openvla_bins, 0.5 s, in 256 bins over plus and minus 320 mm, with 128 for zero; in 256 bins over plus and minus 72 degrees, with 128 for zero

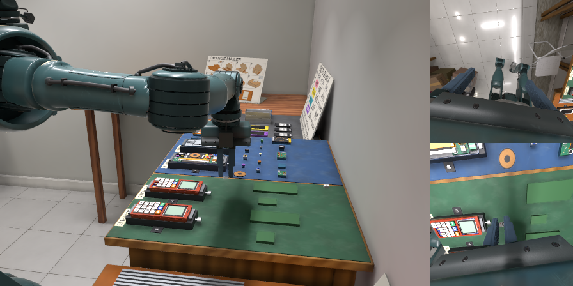R 26 68 885, 1 94 35, 100 0 -3, 12. L -560 -211 1042, 0 94 34, 88 16 -44, 110. Base. Camera 428, 0 -94 -34

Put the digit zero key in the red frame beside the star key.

85 126 130 157 40 112 22 128 128 128 128 128 128 255 128 128 128
